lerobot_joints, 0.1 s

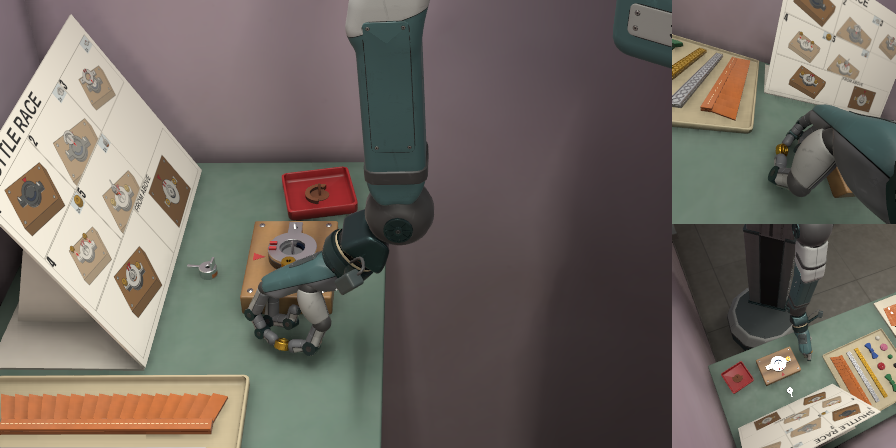R joints -36 98 84 -44 31, 443 311 10, -6 34 -94, 98 19 0, 6, tips 17 31 106, 18 61 108, 7 44 68. Torso joints 937. Base. Camera -212 913 861, 54 -59 -60, -75 -65 -4
{"j1.pos": -35.5, "j2.pos": 98.0, "j3.pos": 84.4, "j4.pos": -43.9, "j5.pos": 31.3, "grip.pos": 6, "thumb_x.pos": 17.4, "thumb_y.pos": 31.4, "thumb_z.pos": 106.3, "index_x.pos": 18.1, "index_y.pos": 61.5, "index_z.pos": 107.6, "middle_x.pos": 6.7, "middle_y.pos": 43.8, "middle_z.pos": 67.7, "t1.pos": 936.7, "forward.pos": 0.0, "left.pos": 0.0, "turn_left.pos": 0.0}

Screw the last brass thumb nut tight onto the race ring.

{"j1.pos": -35.5, "j2.pos": 98.6, "j3.pos": 83.8, "j4.pos": -43.9, "j5.pos": 31.2, "grip.pos": 5, "thumb_x.pos": 17.0, "thumb_y.pos": 31.9, "thumb_z.pos": 105.9, "index_x.pos": 19.0, "index_y.pos": 58.7, "index_z.pos": 106.2, "middle_x.pos": 6.7, "middle_y.pos": 43.7, "middle_z.pos": 67.8, "t1.pos": 936.7, "forward.pos": 0.0, "left.pos": 0.0, "turn_left.pos": 0.0}
